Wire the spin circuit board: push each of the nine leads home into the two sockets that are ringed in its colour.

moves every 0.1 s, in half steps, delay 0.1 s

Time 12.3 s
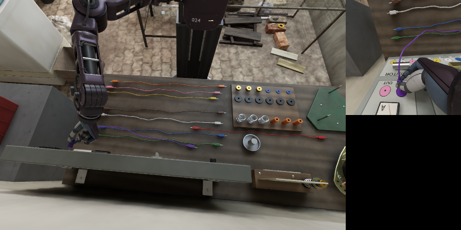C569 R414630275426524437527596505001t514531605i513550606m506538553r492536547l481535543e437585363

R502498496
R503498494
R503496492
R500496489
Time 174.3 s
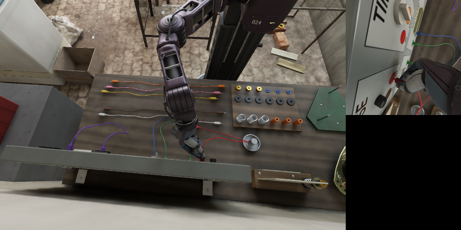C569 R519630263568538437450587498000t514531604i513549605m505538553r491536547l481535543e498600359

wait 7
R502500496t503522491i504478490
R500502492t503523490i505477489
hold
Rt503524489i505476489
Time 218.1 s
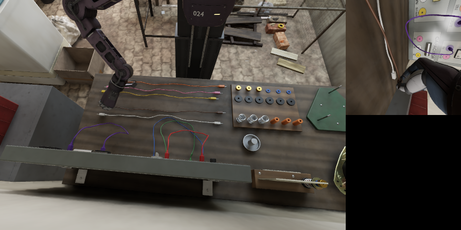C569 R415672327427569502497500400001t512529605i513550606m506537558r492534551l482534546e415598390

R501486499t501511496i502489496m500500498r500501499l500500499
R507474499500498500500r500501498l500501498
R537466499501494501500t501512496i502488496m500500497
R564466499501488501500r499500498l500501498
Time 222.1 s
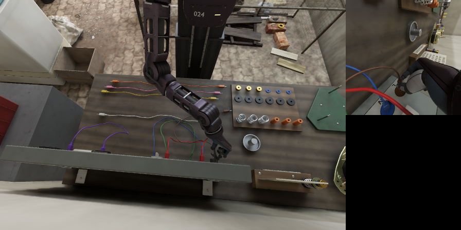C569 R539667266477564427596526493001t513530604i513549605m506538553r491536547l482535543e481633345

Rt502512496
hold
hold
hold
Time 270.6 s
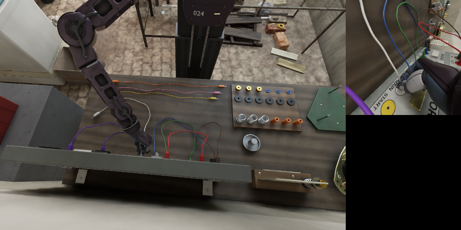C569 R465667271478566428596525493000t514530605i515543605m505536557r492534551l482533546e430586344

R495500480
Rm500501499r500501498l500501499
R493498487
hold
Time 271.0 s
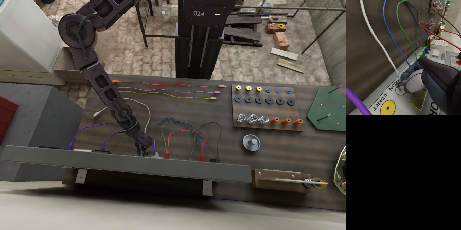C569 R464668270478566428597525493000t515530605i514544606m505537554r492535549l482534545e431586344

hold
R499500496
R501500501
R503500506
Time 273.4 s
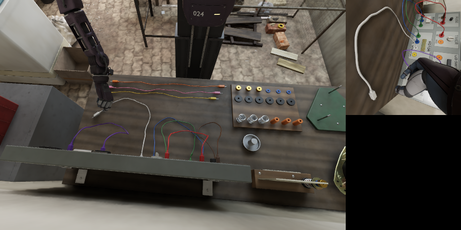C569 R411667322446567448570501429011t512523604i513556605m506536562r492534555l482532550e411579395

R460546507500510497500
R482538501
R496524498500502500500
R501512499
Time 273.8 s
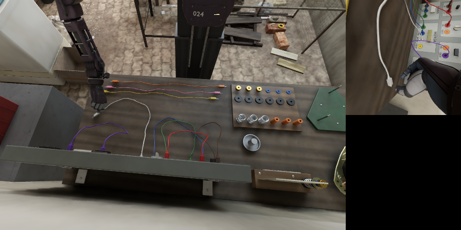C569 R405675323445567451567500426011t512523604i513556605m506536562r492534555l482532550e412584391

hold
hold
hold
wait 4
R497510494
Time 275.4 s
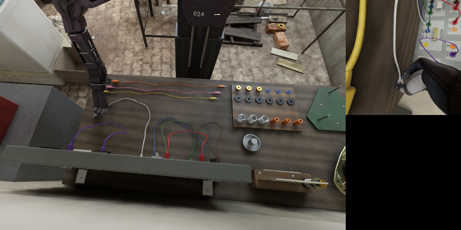C569 R403682321444566450566499425003t512529605i513553606m506536562r492534555l482532550e413590384

Rt501505500i501494500
R501496501t501503500i501494500
R500488500t501504498i501495498
R501470499t501508497i502491497m500500498r500500498l500501498
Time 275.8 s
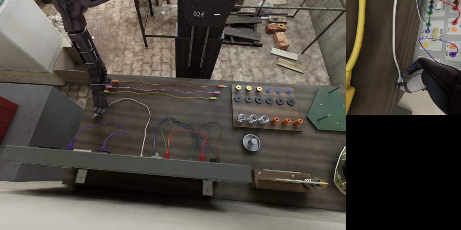C569 R403681321444567451566500425001t513530605i513551606m506536562r492534555l482532550e413589384

R503456500t500506498i500495498m500500497l501500498
R503458500i500496499r500500497
R503468500m500500497l500500498
R503484500r500500498
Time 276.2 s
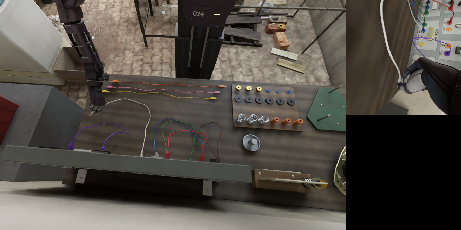C569 R403673321444567451566500425001t512530605i513551606m506536559r492534553l483533547e412583390

hold
hold
hold
R503486500t501506498i501493498r500501499l500501500
R504472499501498504500t502511496i502489496m500500498l500501499
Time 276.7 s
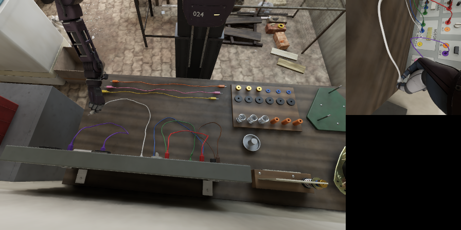C569 R403672321444567451566500425001t512530605i513551606m506537558r492534552l482533546e411582391

R513454505499494520500i502488496r500500498l501501498
R524442508499490534500t501512496i502488496m500500497r500500498
R536444513499488544500t501513495i502487495r500500498l500501498
R545458513502488550500m500500498r500501498
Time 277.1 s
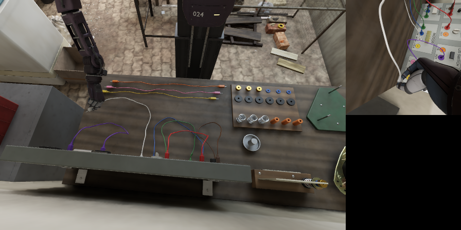C569 R406662322436556448568511428000t512531604i513550606m506537555r492534549l482534545e411577399

R543470509506488554500t502516494i503484494m500501498
R534480499510488553500t501512496i502488496l500500499
R523494481516488550500r499501499
R513504464518490549500
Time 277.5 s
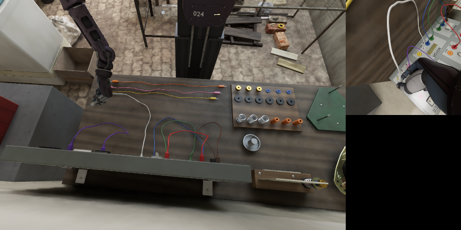C569 R414655323424533444565540435000t512531604i513550606m506538553r492535548l482535543e411579397

R506510456522488548500t502512496
R503512456525488545500
R502512455529488544500e507518442
R501512453534486540500t502513496i502487495e510512437
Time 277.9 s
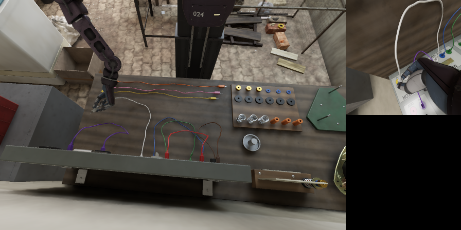C569 R414657314420515441551570450000t512531604i513550606m506538553r491536547l482535543e412584385

R499512449535484536500e511508441
R498514445538482533500t502516494i503484494
R497518435541482527500t502518493i503482493
R498520423540482523500t503521491i504480491
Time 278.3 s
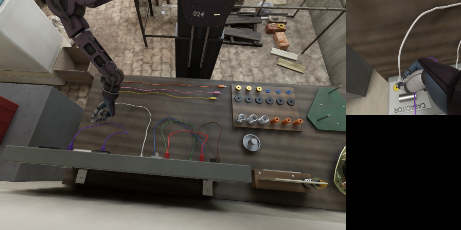C569 R414660303425512435534591477000t513531604i513550605m506538553r491536547l482535543e415586371

R497522414530484516500t503523490i505478490
R495522412517490506500t503525488i505475488
R496520425507496502500
R498516442
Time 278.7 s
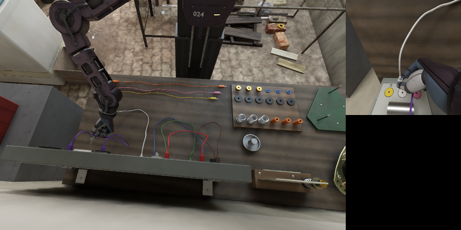C569 R412666284430517431526597498000t512532604i513550605m506538553r491536547l482535543e423588355

R499512460
R501506477
R502502493t503521491i504478490
Rt502514495i503485494m500500499r500501499
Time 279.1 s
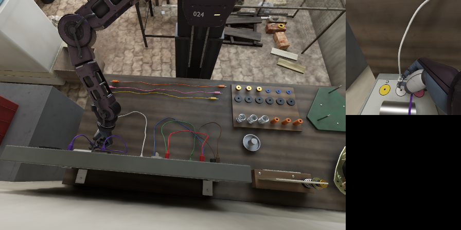C569 R412668276430518431526596498000t512532604i513550605m506538553r491536547l482535543e427591350

R501498501t502511496i502488496
hold
hold
hold
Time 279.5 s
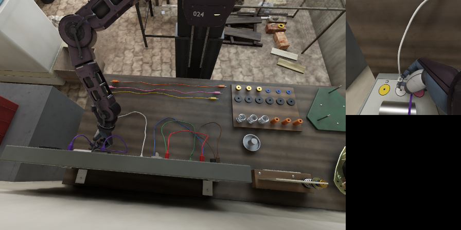C569 R412668276430518431526596498000t512531604i514550606m506538552r491537547l482535543e427591350

hold
hold
R501498504
hold
hold
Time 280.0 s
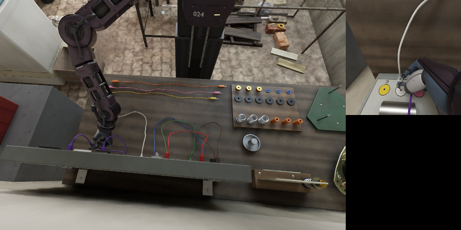C569 R412668276430518431526596498000t512531604i514550606m506538552r491537547l482535543e426590351

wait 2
R502500496499500501500
R499500490496500501500
R500498489e508500490
R502498490
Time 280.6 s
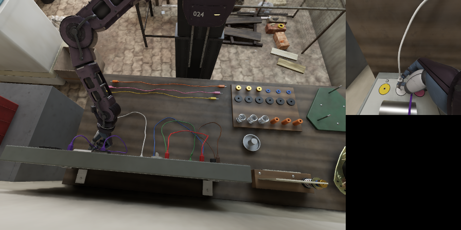C569 R411668275430516431526597496000t512531604i514550606m506538552r491537547l482535543e427591349

R503498489
R502498487
R501496486
R502496487t501513496i502486495
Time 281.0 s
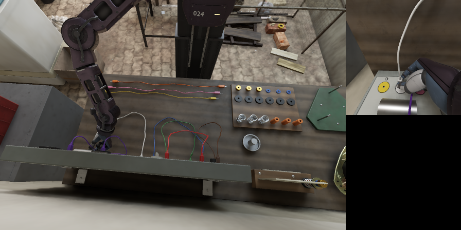C569 R411668272429516431526597496000t513531604i514550606m506538552r491537547l482535543e429591347

R502498490t501516494i502484493m500500501
Rt502518493i503481492
Rt502520491i504479491
Rt502523490i503477490
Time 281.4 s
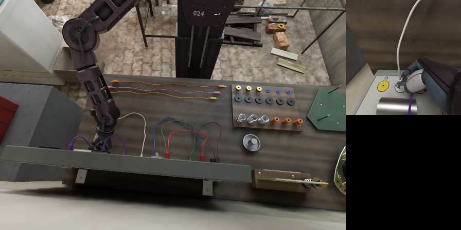C569 R411668272429516431526597496000t514532604i515550605m506538553r491537547l482535543e430591347

Rt502525488i502475488
Ri505475488
R500498497t502523490i504476489r500499500
R501498501t501514495i502485494m500499503r500500501l501499502
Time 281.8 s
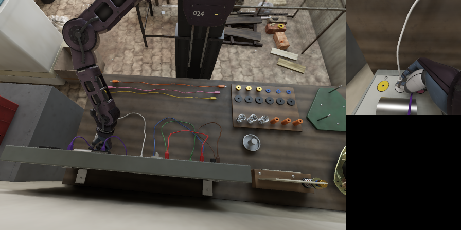C569 R411668272429516431526597496000t513532604i513550605m506538553r491536547l482535543e430591347

R503498506t499500499i500497499r500499504l500499503
R501500510t499494500i499503500m499499507r500498508l501498506
R501502516501500501500t500494500m500500504
R502502526t500495500i499503500m500500503l500500503
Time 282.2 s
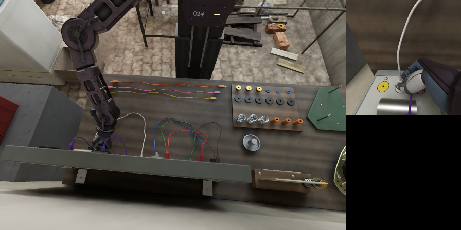C569 R411669273430516431526597497004t512527604i513552605m505536559r491534554l482533548e428591348

R503502527503500500500t500498500i500501500m500500502l500500502
R502500517r500500501
Rm500500502
Rm500500502
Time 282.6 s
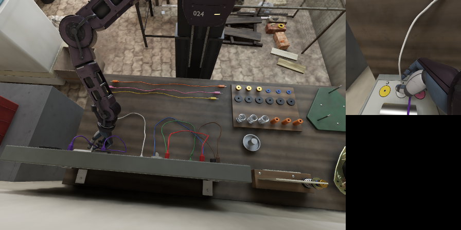C569 R411669277430517431526597498007t512525604i513553606m505536561r491534555l482533550e427591350

hold
R501498501
Rt500505500i500494500
R503496500
Ri501494500
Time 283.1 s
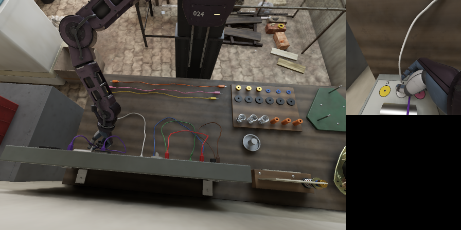C569 R411669277430517431526597498002t512528604i513550606m505536562r491534555l482533550e427591350

Rt500504500i501494500
R501498499t500504500i501494499
Rt500504500i501493499
R502498496t500502499
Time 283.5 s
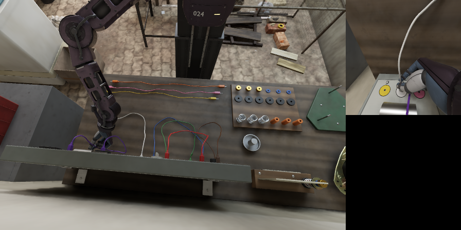C569 R411669276429517431526597498000t512531605i514545606m505536562r491534555l482533550e427591350

R503498492t501507497i502491497m500500499r500500498l500500499
R502498487t501509497i502489496m500500497l501500498
R502498482r500500497
R505496479m500500497l501501498
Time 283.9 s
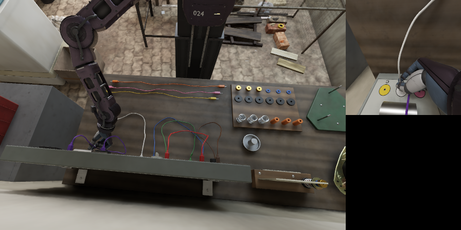C569 R411669275429517431526597498000t514530605i515543606m505536560r491534553l482533548e428591349

R504498480m500500497r500500498l501500498
R502498482
R502500482i500492497m500500497r500500498l500500498
R502500482
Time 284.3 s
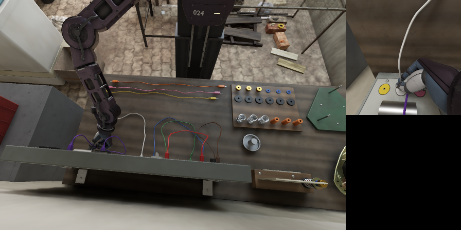C569 R411669275429517432526597498000t515530605i515543605m505536557r492534551l483533546e429591348

R501496480
R502492485m500501499r500501498l500501499
hold
hold
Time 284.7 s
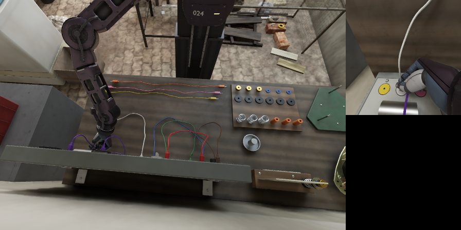C569 R411669274429518432526597498000t514531605i514543606m505537555r492535549l482534545e429591348

R503496494
R503496503
R503498506
R504498507m500500499r500501499l500501499
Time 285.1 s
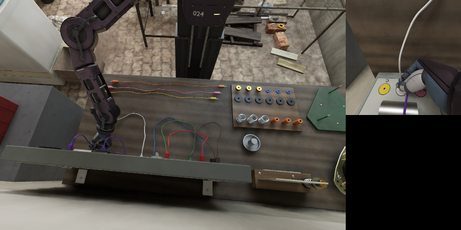C569 R411669274430517431526597498000t514531605i514544606m505537555r492535549l482534545e428591349

R504496507t500505498i501496498m500500501r500500501l500500501
R507496507t499498500i499505500m500500505r500499504l500500502
R512496513t499493500i499511500r500499503l500499503
R522494524t499492500i499511500m500500505l501498503
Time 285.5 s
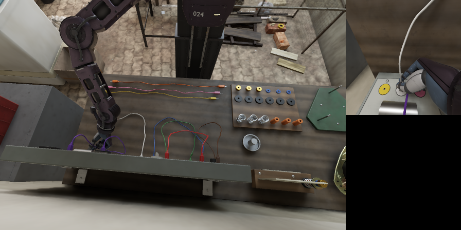C569 R412668276430517431526597498001t513529605i513548605m505537558r492534552l482534546e427591350

R531488542493508495500m500500502r500500502l501498503
R534480561486518491500m500500502
R528474578479528486500e467490552
R516472586474534480500r500500502e466490558
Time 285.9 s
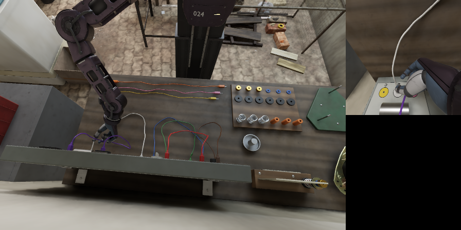C569 R418665288423516439531594486011t512523604i513556606m506537561r492534554l482532549e422589358

R506474578473536479500m500500501l500501501
R498478566471536480500
R496482558470538479500
R498484554471538477500
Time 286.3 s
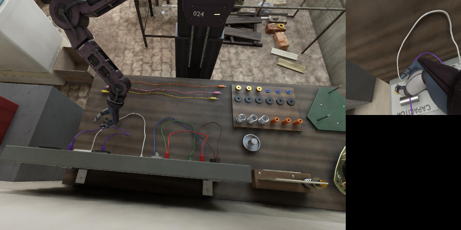C569 R418660304411519458538582457011t512523604i513556606m506537562r492534555l482533550e416588369

R496488552473538479500
R495490551471538480500
R495492548471538480500
R495496548471538477500
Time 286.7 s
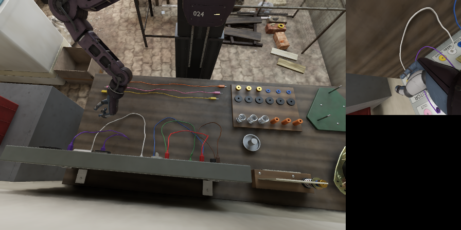C569 R416658315406527479534565431011t512523604i513556606m506537562r492534555l482533550e414588376

R495498548471538477500
R495502551473538479500
R495504554471538480500
R493508555471536480500
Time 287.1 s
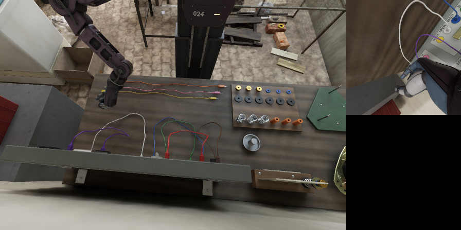C569 R415659327408540498520543412011t512523604i513556606m506537562r492534555l482533550e413587382

R492512562471538477500
R491520570471538477500
R490530575474534480500
R488538570477530483500e499504531
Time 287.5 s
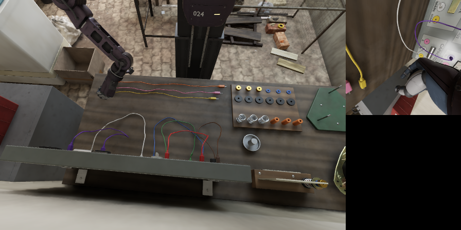C569 R413664342417555512500522402011t512523604i513556606m506537562r492534555l482533550e412585389

R491544552484522488500e502516520
R493548531489516491500e505526506
R497538511e504522496
R498524504499502499500
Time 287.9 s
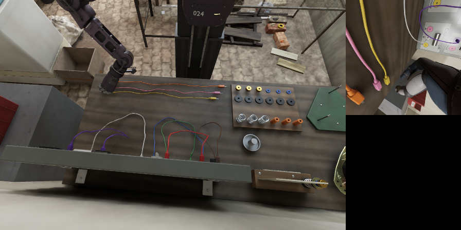C569 R411673350423562516489513401011t512523604i513556606m506537562r492534555l482533550e413590391

R500512500
hold
hold
hold
hold
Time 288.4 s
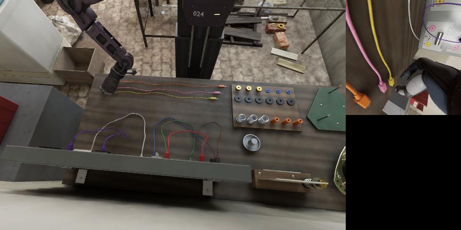C569 R411675350423562516489513401011t512523604i513556606m506537562r492534555l482533550e413591391

hold
R503498497
hold
R503500497
R501500499
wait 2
R496510501499500499500
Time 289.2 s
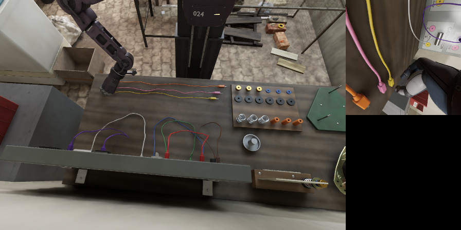C569 R411675350423562516489513401011t512523604i513556606m506537562r492534555l482533550e413591391

R490520501499500496500
R492528500499498496500
R496528501499498496500t500505500i500494500
R499522501
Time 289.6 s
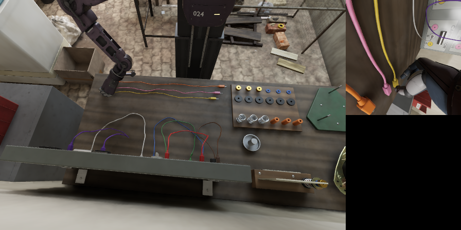C569 R409681350425564515491512401010t512523605i513555606m506537562r492534555l482533550e413593390

R500514500t500505500i500494500
Rt500505500i501494500
Rt500505500i501494500
Rt500501500
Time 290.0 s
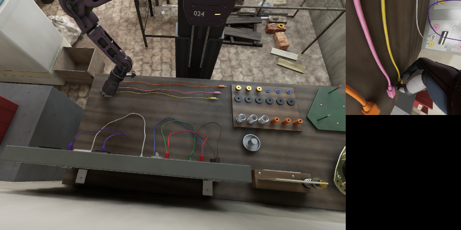C569 R409681350425564514491511401002t512528605i513550607m506537562r492534555l482533550e414594390

Rt501505498i501493497
R501500501t501510496i502489495m500500497r500500497l500500498
R503490503
R501472501t501510497i502489496l501500498
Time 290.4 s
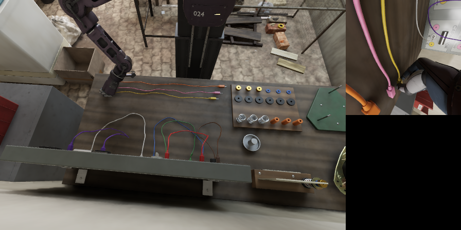C569 R409681350425564515491512401001t512529604i513548605m506537560r492534553l482533549e413593390

R503456500t501507498i501492498m500500497r500500498l501500498
R503458500t501505499i501494499r500500498
R501468499m500500497l500500498
R501484499m500500499r500501499l500501499
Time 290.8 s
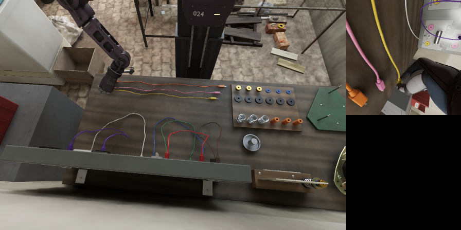C569 R409673350425564515491512401002t512528604i513549606m506537557r492534551l483533546e412587393

Rt501506499
hold
hold
R492494491
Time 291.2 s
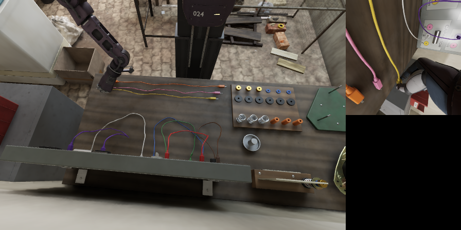C569 R409672350425564515491512401002t512528605i513549606m506537557r492535551l482534546e412587393

R485488478500498500500t501510497i501490497
R491476457501490501500t502513495i502487495m500500498r499501498l500500499
R507466442506482503500l500500498
R544464444507472505500t502514496i503486495m500500498
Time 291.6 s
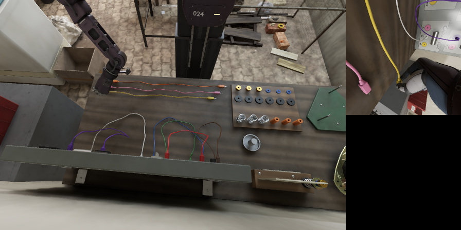C569 R407668342423563511497514401001t513529604i513548606m506537555r491535549l482534545e412584393

R578468455508464506500m500500498r500501498
R594470466510454508500l500501499
R593474474511450509500t502514495i501484494
R586478478511448509500t502516494i501482492l500501499
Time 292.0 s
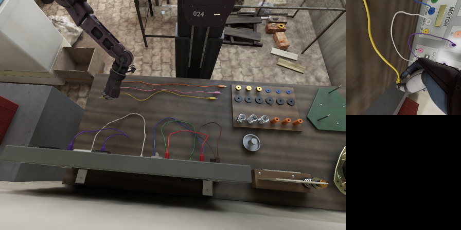C569 R424661333420559490527521406001t512530605i515548606m506537554r491536548l482535543e412586391

R579480479512446510500t502514495i501484494m500501499r500500499
R573482479512448510500t503516494i502482493
R570482479512448508500t504519492i503480491
R566484475512446508500t504521491i503478489
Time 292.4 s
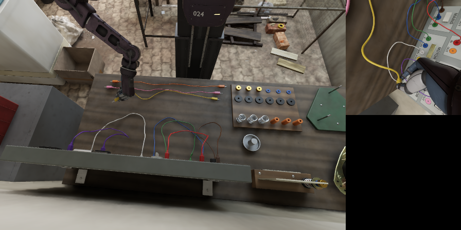C569 R441657328425556464559532426001t512530605i514548606m506538553r492536547l482535543e412587389

R558488466511448509500t504524490i504475488
R549496447512448510500t504526488i505474487
R539506430514448509500e504504463
R525514415512448508500e509504451
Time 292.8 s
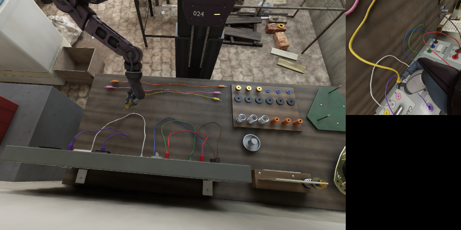C569 R452656317439555443579543457001t512530604i514548606m506538553r492536547l482535543e413588384

R516520404512450508500
R507524398511458506500
R503526397507466505500
R499526401504476504500
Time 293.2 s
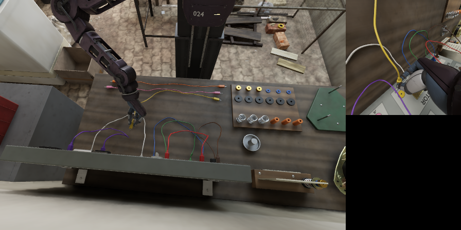C569 R454662295457558431586549487000t512530604i514548606m506538553r492536547l482535543e417590370

R496526406503486503500
R495522418501494501500
R496518436
R498510459
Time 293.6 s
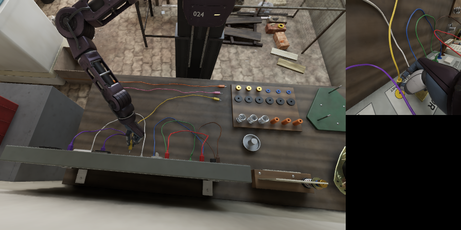C569 R453667276461558429586550493000t512530604i514548606m506538553r492536547l482535543e423592356

R500506476t505522491i504476489
R500502492t504515495i502484493
Rt504512496i502486495
Rt502512496
